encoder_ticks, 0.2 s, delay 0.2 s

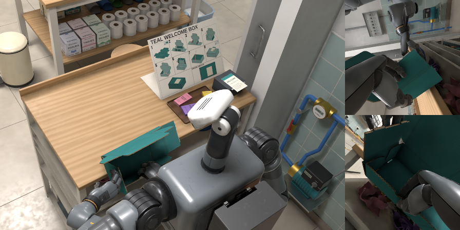R joints -19 27 -53 104 -91 -39 97, 392 -16 -9, 65 5 -75, 73 24 65, 0, tips 17 40 123, 24 55 124, 6 52 124, -13 48 120. L joints -16 88 -43 137 40 22 -64, 382 160 83, 83 -34 -44, 26 94 -23, 45, tips 17 -16 124, 26 -77 125, 6 -77 125, -15 -78 121. Torso joints 744. Base. Camera -357 536 1357, 51 -45 -73, -57 -81 10
1834,2352,1448,3234,1010,1600,3151,0,17,40,123,24,55,124,6,52,124,-13,48,120,1862,3045,1555,3602,2503,2298,1325,45,17,-16,124,26,-77,125,6,-77,125,-15,-78,121,744,0,0,2048

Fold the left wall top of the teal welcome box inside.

1837,2350,1452,3233,1018,1605,3146,0,21,75,104,22,33,112,6,42,118,-13,46,119,1850,2877,1592,3627,2503,2111,1260,45,17,-16,124,26,-77,125,6,-77,124,-15,-78,121,744,0,0,2048
